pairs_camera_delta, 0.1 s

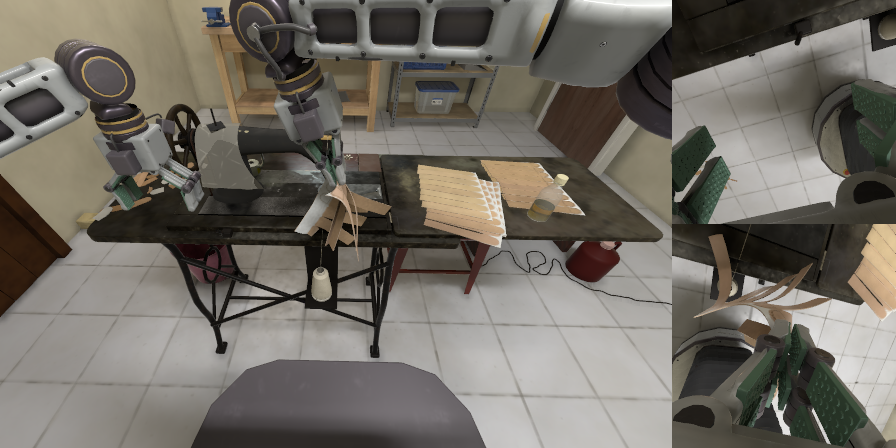R 0 -94 485, 31 62 72, 95 -17 -26, 3. L -333 -42 544, 0 73 68, 100 2 -2, 112. Camera 1254, 0 -73 -68

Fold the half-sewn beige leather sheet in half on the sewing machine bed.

R: position x=+47 y=-2 z=+0 rotation rx=-0.6 ry=+0.0 rz=-2.2 grip=+2 | L: position x=+0 y=+0 z=+0 rotation rx=+0.1 ry=-0.1 rz=+0.1
